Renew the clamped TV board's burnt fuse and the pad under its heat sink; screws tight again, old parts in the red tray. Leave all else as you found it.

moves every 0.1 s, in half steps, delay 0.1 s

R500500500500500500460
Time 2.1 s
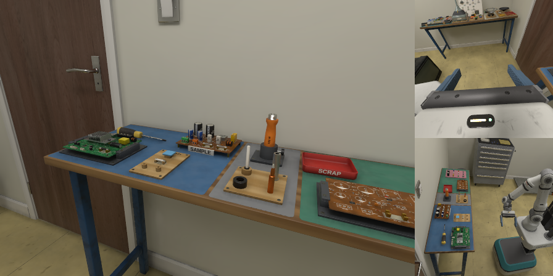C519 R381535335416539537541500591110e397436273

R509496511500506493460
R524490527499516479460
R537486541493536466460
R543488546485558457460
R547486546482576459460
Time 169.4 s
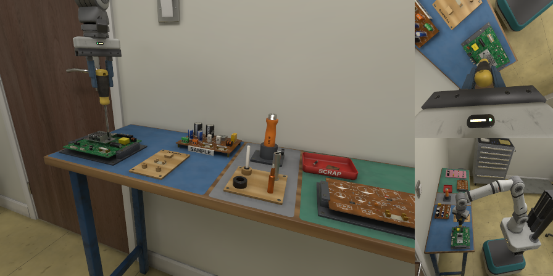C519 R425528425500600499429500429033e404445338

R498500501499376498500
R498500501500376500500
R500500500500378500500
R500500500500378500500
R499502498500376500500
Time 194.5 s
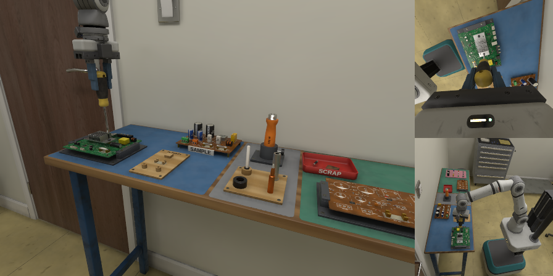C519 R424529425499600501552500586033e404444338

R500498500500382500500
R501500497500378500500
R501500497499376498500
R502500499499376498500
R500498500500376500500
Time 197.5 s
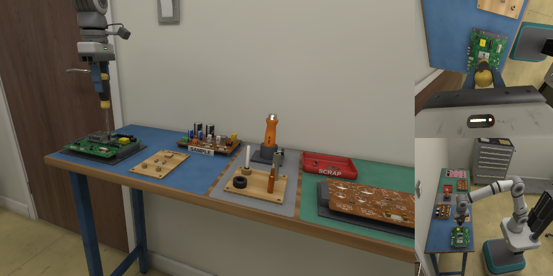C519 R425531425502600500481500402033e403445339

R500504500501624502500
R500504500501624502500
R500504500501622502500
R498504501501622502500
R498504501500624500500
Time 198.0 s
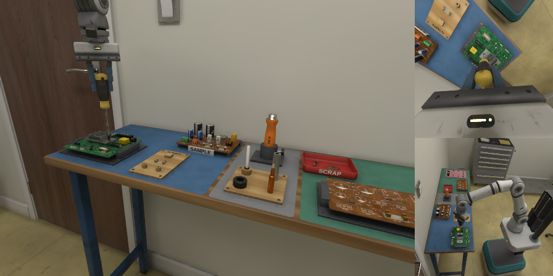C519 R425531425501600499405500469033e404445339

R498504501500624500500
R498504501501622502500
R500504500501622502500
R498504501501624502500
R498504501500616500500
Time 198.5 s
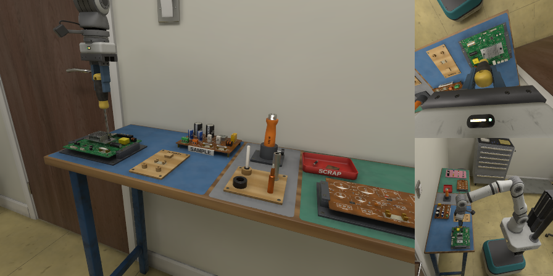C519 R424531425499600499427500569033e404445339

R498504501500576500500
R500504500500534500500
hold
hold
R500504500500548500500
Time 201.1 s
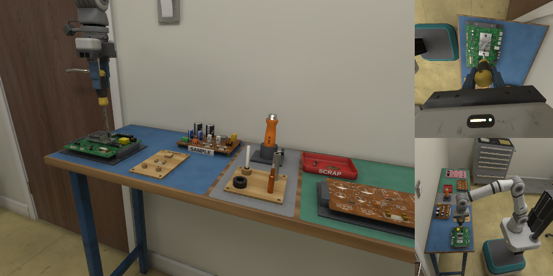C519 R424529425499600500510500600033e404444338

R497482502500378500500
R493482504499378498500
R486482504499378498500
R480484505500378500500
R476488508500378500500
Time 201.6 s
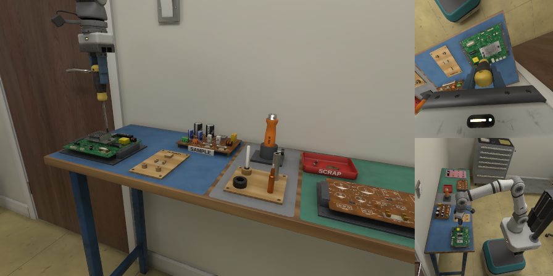C519 R423525426500600499417501556033e403445339

R475492509500378500500
R473496510500378500500
R470496509500376500500
R472496508502376499500
R472498508502378499500
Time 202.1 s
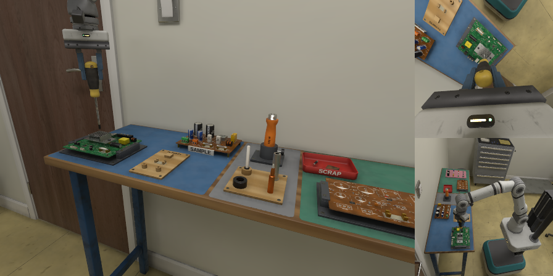C519 R416523428501600499412500453033e401445339

R474500507500378500500
R474500507500378500500
R474500507500378500500
R477502505502378499500
R485504502500378500500
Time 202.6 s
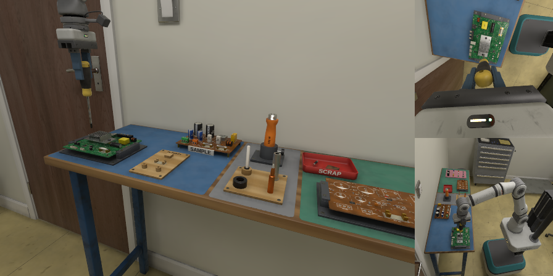C519 R409523430501600500501500400033e398445340

R489504502500378500500
R496504500500378500500
R498504501500384500500
R500502500500424500500
hold
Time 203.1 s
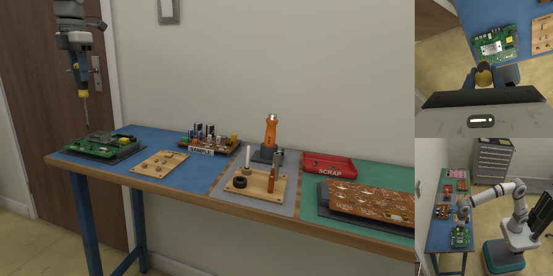C519 R407524431500600501588500452033e398445340

hold
hold
R503508505
R505518508
R505524508
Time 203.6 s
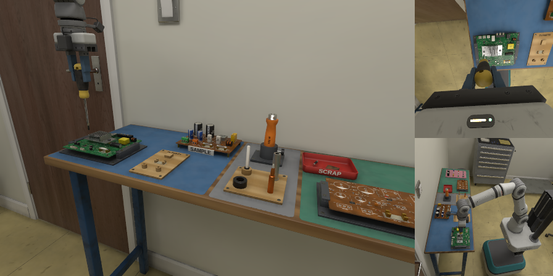C519 R407525431500600501593501464033e398445341

R503522505500498500500
R501516502
R500512500500508500500
R500506500500550500500
R501504497500594500500
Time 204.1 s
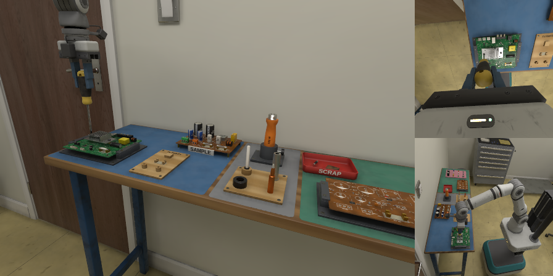C519 R408530432500600501592501460033e398446343

R501504497500618500500
R501502497500622500500
R501502497498624501500
R501502497498624501500
R501502497500624500500
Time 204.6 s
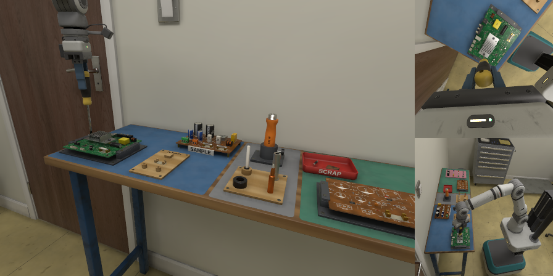C519 R408530432501600501512501401033e398446343

R498502497500624500500
R499502498498624501500
R499502498498624501500
R499502498498624501500
R497502499500624500500
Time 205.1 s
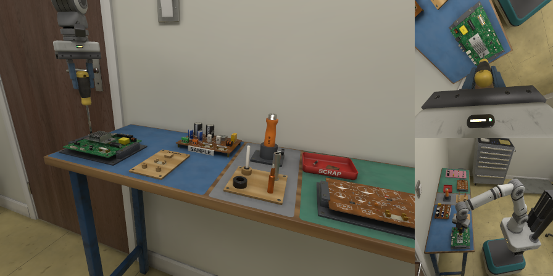C519 R408530432501600500417501444033e398446343

R497502499500624500500
R497502499498624501500
R498502501499624503500
R498502501498624501500
R498502501498624501500
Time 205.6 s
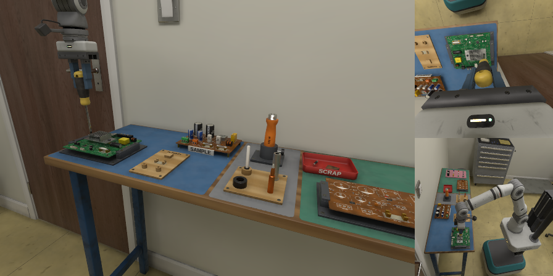C519 R407530432500600499412500548033e398447343

R498502501500624500500
R500502500501624502500
R500502500501624502500
R501502502498624501500
R499502503498616501500
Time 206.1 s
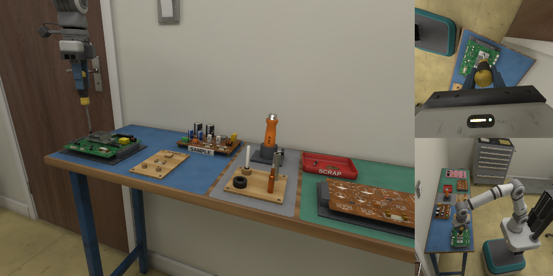C519 R407530432499600500502500600033e398446343

R501502502498574501500
R500502500500530500500
hold
hold
R500492500
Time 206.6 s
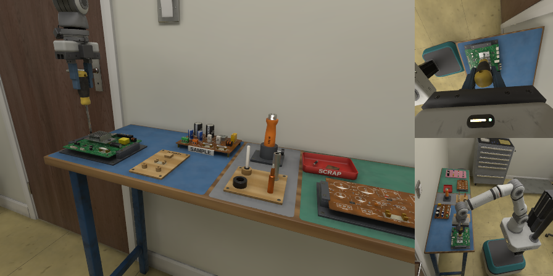C519 R407530432499600500545500589033e398447343

R500484500500492500500
R500484500500450500500
R499492498500406500500
R499498498500382500500
R501498497500378500500
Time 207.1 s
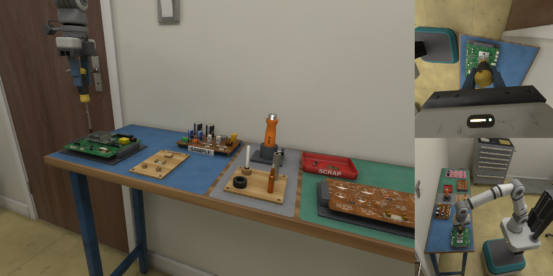C519 R407528432499600500504500600033e398446343

R501498497500376500500
R501500497499376498500
R501500497499376498500
R501500497500376500500
R502498499500376500500
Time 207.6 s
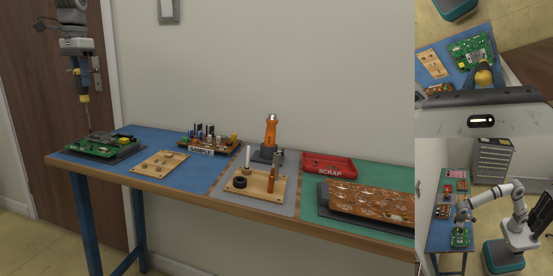C519 R407528432500600499413501549033e398446343

R502498499500376500500
R502498499500376500500
R502500499500376500500
R503500501502376499500
R503500501502376499500
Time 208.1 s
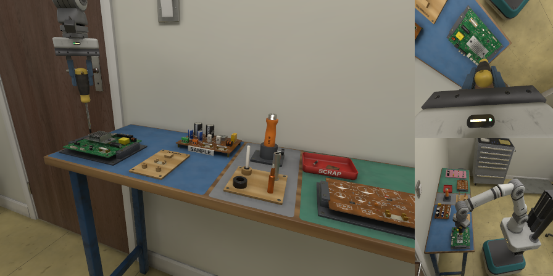C519 R407528432501600499416500445033e398446343

R503498501499378498500
R501498502499378498500
R499498503500376500500
R500500500500376500500
R501498502500376500500
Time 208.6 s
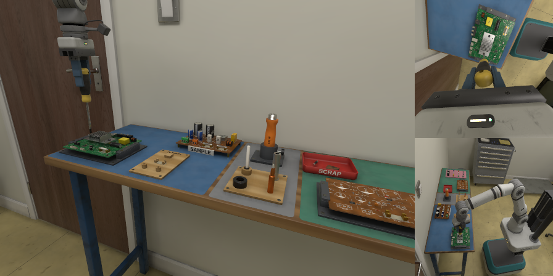C519 R408528432501600500510500401033e398446342

R499500503502376499500
R499502503502376499500
R500506500500384500500
R500510500500424500500
R500514500500476500500
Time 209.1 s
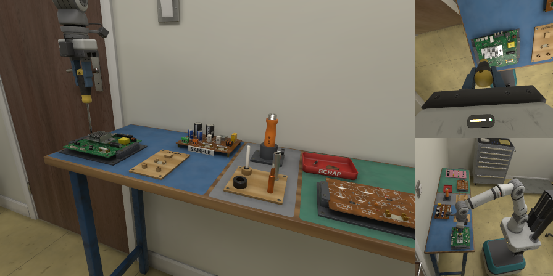C519 R408529432500600501591500459033e398446343

R499510498500544500500
R501504497500594500500
R501504497500618500500
R501504497500624500500
R501504497498626501500
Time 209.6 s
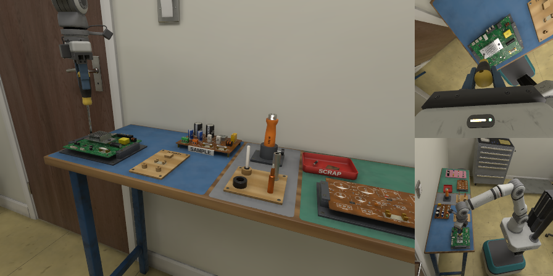C519 R408530432501600502554501416033e398446343

R499504498498626501500
R499504498498626501500
R499504498500626500500
R499504498500626500500
R499504498501626502500
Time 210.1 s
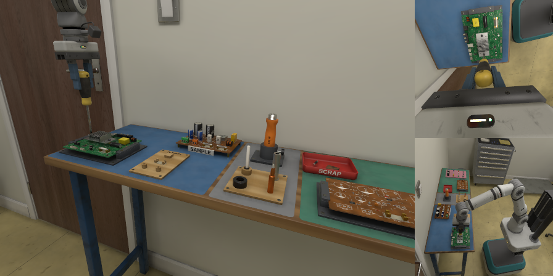C519 R408530432501600500450501414033e398446343

R497504499500626500500
R497504499500626500500
R498504501499626503500
R500504500501626502500
R498504501501626502500
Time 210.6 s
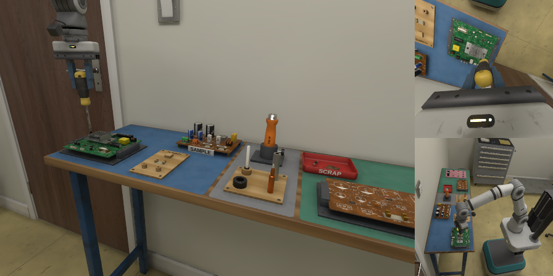C519 R407530432501600499400501505033e398447343

R498504501500626500500
R499504503498626501500
R499504503499626503500
R499504503500626500500
R498504501500626500500
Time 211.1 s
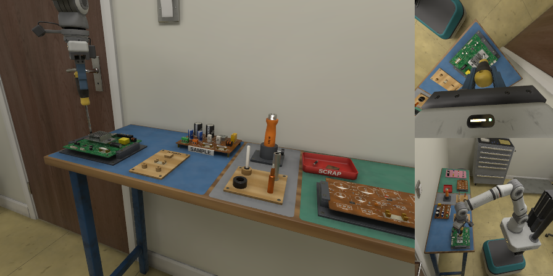C519 R407530432499600499459501591033e398447344

R501504502500626500500
R503504501501618502500
R503504501500578500500
R500504500
hold
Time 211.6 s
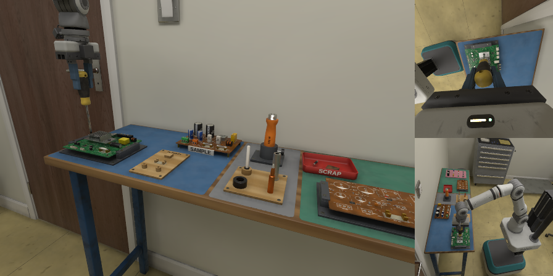C519 R407530432499600500544500590033e398447344

R500504500500502500500
hold
R500502500
R500492500
R500484500500492500500
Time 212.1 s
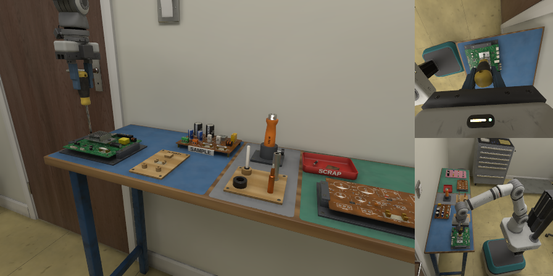C519 R407530432499600500545500589033e398447344

R499484498500452500500
R499492498500406500500
R499498498500382500500
R501500497499378498500
R501500497499376498500
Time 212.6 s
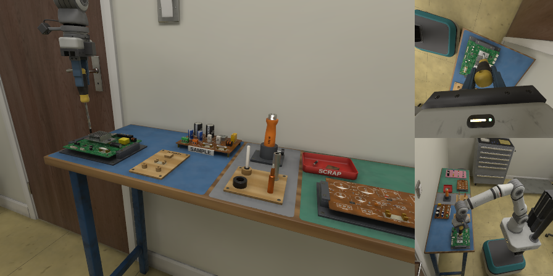C519 R407528432499600499482500598033e398447343

R501500497500376500500
R501498497500376500500
R501498497500376500500
R501498497500376500500
R502500499500378500500
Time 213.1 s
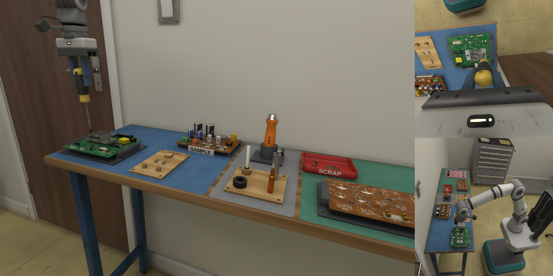C519 R407528432500600499404501529033e398446343

R503500501500378500500
R502500499499376498500
R502498499501376497500
R503498501502376499500
R503498501500376500500
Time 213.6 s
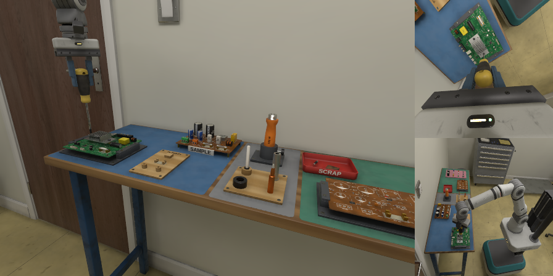C519 R408528432502600500430501429033e398446343

R501500502500376500500
R501500502500376500500
R501498502500376500500
R501498502500376500500
R499500503500376500500
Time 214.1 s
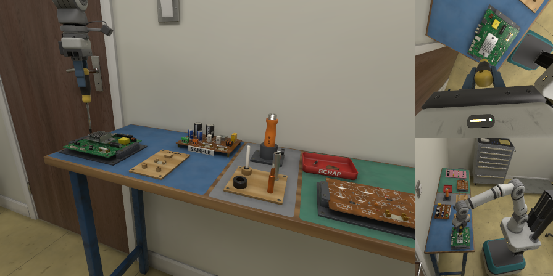C519 R408528432501600501532500405033e398446342

R498502501502376499500
R498506501502384499500
R498510501500424500500
R500514500500478500500
R500512500500544500500
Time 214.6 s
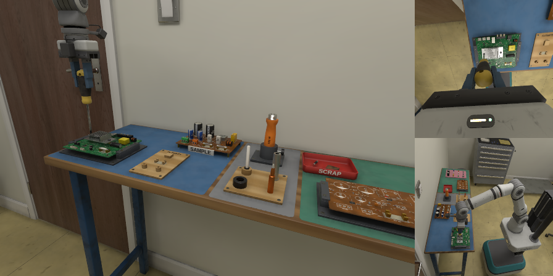C519 R408530432500600501593501464033e398446343

R501504497500592500500
R501504497498618501500
R501504497498624501500
R501504497500626500500
R498504497500626500500
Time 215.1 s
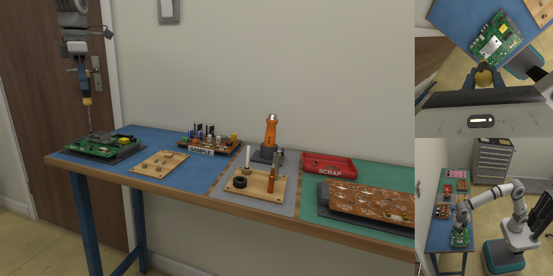C519 R408530432501600501534501406033e398446343

R499504498498626501500
R499504498499626503500
R499504498499626503500
R498504497501626502500
R497504499500626500500
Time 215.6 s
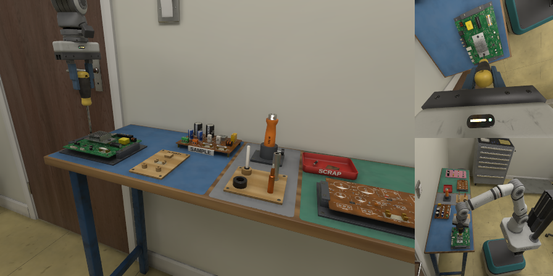C519 R408530432501600500432501427033e398446343

R497504499498626501500
R498504501499626503500
R498504501501626502500
R498504501501626502500
R498504501500626500500
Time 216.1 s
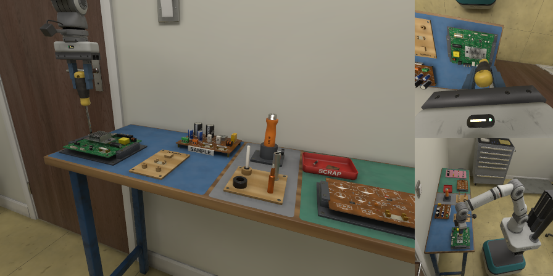C519 R407530432501600499404501527033e398447343

R499504503501626502500
R499504503501626502500
R499504503501626502500
R499504503500626500500
R501504502500626500500
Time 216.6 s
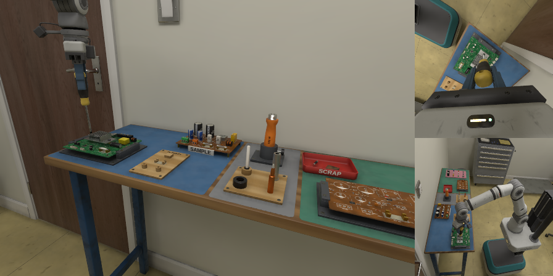C519 R407530432499600499480500598033e398447344

R501504502501618502500
R503504501501578502500
hold
R501504502500508500500
hold
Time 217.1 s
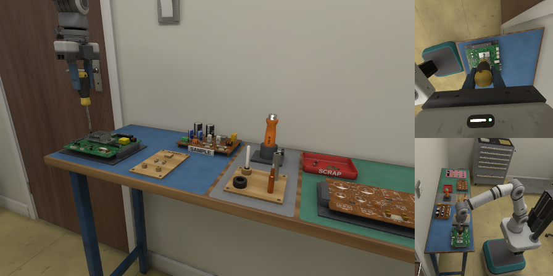C519 R407530432499600500544500590033e398447343

hold
R500494500
R500484500500492500500
R499484498500452500500
R499490498500406500500
R499498498499382498500
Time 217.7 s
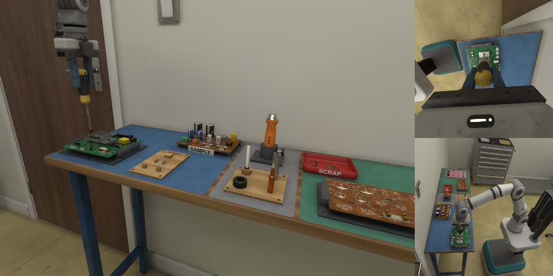C519 R407528432499600500533500594033e398446343

R499500498499378498500
R499500498500376500500
R501498497500376500500
R501498497500376500500
R501500497500376500500
